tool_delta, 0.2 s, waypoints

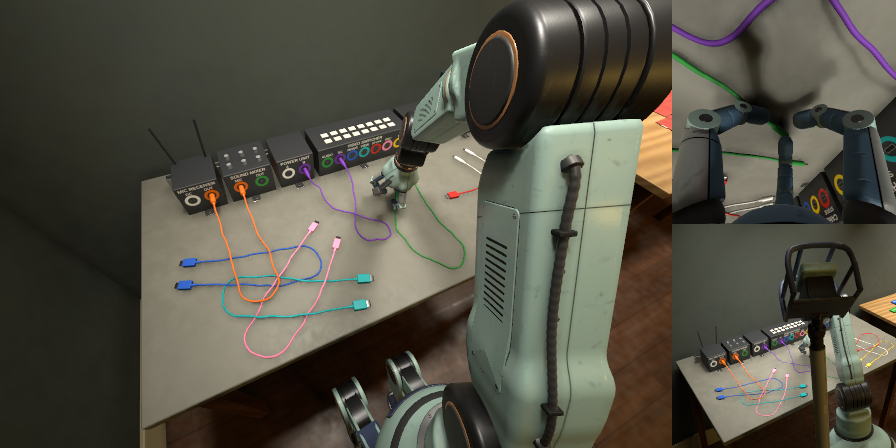R 157 565 543, -6 97 23, -22 -24 95, 31, tips 0 -26 135, 17 10 132, -20 14 133. Base. Camera 589, 0 79 61, 100 0 0

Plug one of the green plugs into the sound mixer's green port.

R495505478500502492493t500506497i500500500m503497499
